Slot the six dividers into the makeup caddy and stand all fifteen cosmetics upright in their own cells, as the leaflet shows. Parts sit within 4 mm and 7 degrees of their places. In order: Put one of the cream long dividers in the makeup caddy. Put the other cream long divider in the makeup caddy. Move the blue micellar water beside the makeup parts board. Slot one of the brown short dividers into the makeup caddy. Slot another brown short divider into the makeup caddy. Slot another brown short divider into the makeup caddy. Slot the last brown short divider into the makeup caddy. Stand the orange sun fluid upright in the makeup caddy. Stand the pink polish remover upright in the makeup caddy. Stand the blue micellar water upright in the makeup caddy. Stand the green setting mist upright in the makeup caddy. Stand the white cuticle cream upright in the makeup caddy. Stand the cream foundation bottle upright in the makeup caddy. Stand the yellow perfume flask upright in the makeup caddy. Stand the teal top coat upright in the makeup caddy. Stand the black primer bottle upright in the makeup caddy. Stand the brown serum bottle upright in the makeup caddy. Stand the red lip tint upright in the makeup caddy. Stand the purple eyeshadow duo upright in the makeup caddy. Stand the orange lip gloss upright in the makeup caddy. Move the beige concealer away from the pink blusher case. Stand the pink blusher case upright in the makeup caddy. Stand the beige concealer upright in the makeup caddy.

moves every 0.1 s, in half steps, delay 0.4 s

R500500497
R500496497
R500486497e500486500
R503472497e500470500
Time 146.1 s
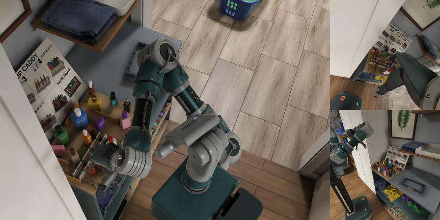C557 R469747352500600500424500565096t515488623i521606624m504606625r487607622l472604602e506689416

R503458497e500458500
R501448496e502454501
R500444497e502454501
R500448497e502454501
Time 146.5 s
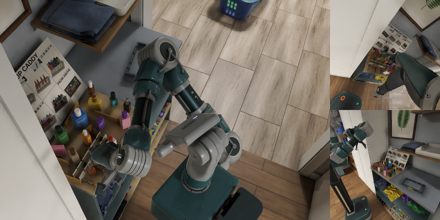C557 R468745352500600500424500565096t515488623i521606624m504606625r487607622l472604602e506688416

R500454497e500456500
R501454496e500456500
R501456496e500458500
R501458496e500458500
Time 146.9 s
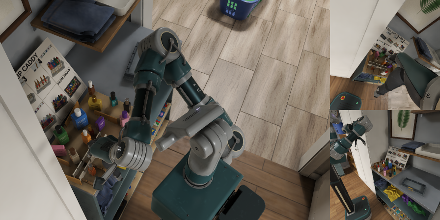C557 R468733352500600500424500565096t515488623i521606624m504606625r487607622l472604602e507676416

R501460498e500458500
R501458498e500458503
R500456497e499458502
R501460496e497458500
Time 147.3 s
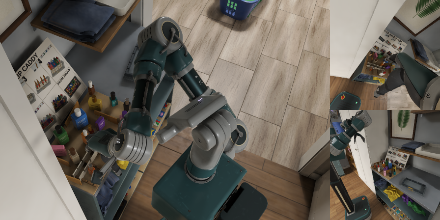C557 R468723352500600500424500565096t515488623i521606624m504606625r487607622l472604602e507667416

R501470496e496462499
R501484496e497478500
hold
hold
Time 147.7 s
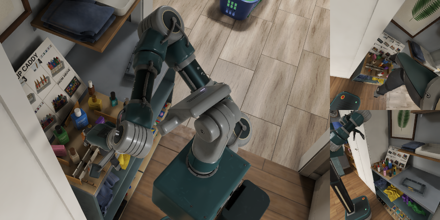C557 R468716352500600500424500565096t515488623i521606624m504606625r487607622l472604602e507660416

hold
hold
R508498494
R539498480e511474486
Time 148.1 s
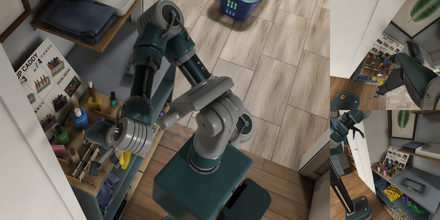C557 R469713352500600500424500565096t515488623i521606624m504606625r487607622l472604602e506655416

R575500465e514458473
R595500456
R599500454
R576500464
R539500480
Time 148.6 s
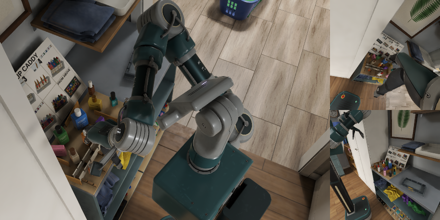C557 R471713351500600500424500565096t515488623i521606624m504606625r487607622l472604602e507653414

hold
hold
hold
hold
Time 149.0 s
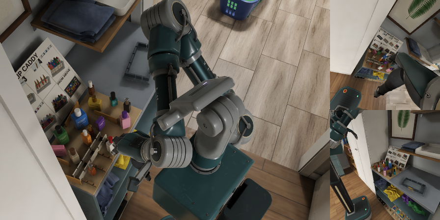C557 R490713343499600500424499565096t515488623i521606624m504606625r487607622l472604602e509645406

hold
hold
R501498493
hold
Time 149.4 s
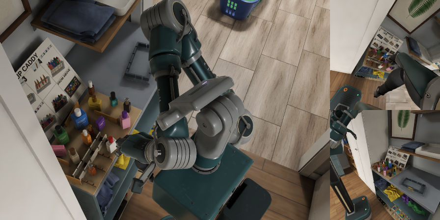C557 R491713343500600500424500565096t515488623i521606624m504606625r487607622l472604602e509644405

hold
R501500496
hold
hold
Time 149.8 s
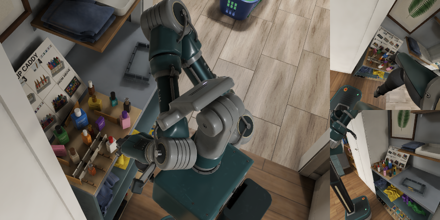C557 R491713342500600500424500565096t515488623i521606624m504606625r487607622l472604602e509644405

hold
R501502496
R499504494496498499500
R498506490493498496500
R493506489488496496500
R491510485485496496500
R491512482481494495500
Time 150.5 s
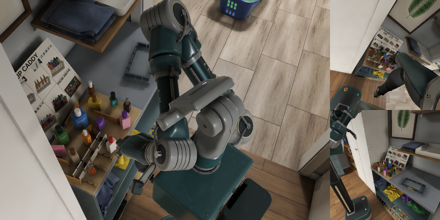C557 R491713342500600499424500565096t515488623i521606624m504606625r487607622l472604602e508644405

R491514480479492494500e495530532
R489514478475492493500e497536536
R488514477471492494500e494544542
R487514474467492493500e492554545
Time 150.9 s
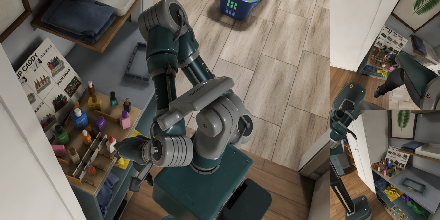C557 R490715339503599490422509562096t515488623i521606624m504606625r487607622l472604602e506649409

R484514472467490493500e492558545
R487510469464488494500
R493502468464488494500
R499490466465486495500e489576535
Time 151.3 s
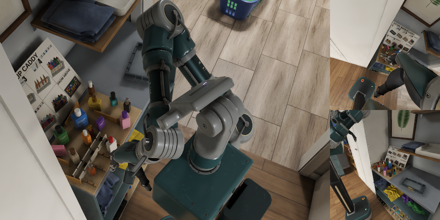C557 R488717335509596475420522555096t515488623i521606624m504606625r487607622l472604602e505655415

R505480465465486495500e484584529
R508474465464484497500e484592526
R507470469464484497500e486594520
R505466475463486498500e492598519
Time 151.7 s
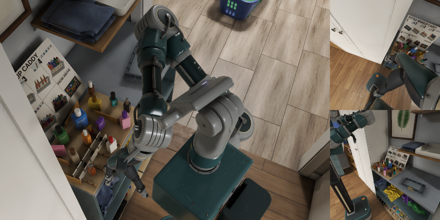C557 R486719329516586452417538541096t515488623i521606624m504606625r487607622l472604602e504668424

R501462480460488498500e498604519
R497460487459488500500
R494458495456490500500e509614508
R490458502455494502500e513622500
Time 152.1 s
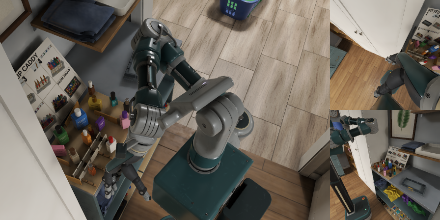C557 R487712321526569433415550518096t515488623i521606624m504606625r487607622l472604602e500690429

R487458510455498502500e518626494
R482460519456500503500e528618494
R477464528455502505500e535618485
R474468538455506505500e542618480
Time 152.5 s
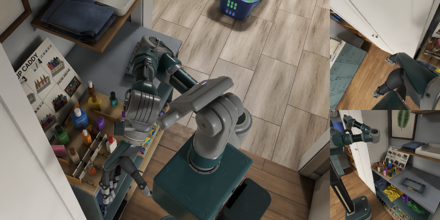C557 R487703320532546417415552495096t515488623i521606624m504606625r487607622l472604602e501713431

R472474547456510503500e550616474
R469482554456514503500e558612467
R468492562459518503500e564606462
R468502567460520501500e570600459
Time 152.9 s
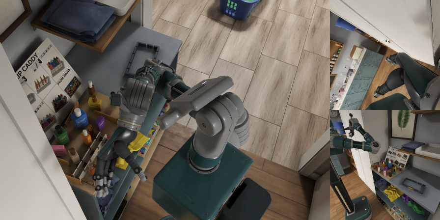C557 R483695323531522408413546482096t515488623i521606624m504606625r487607622l472604602e506731429

R469512573462522502500e575594453
R471522577466526501500e580586446
R473534581469530500500e585576443
R476548589481536505500e591566442
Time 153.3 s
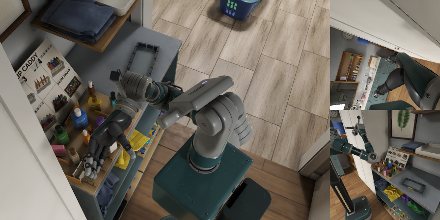C557 R476690335522493403410538477096t515488623i521606624m504606625r487607622l472604602e517754423

R478570606499546514500e595558443
R484590621523556519500e600546447
R495608630539560516500e601536449
R512618628549560509500e604524448
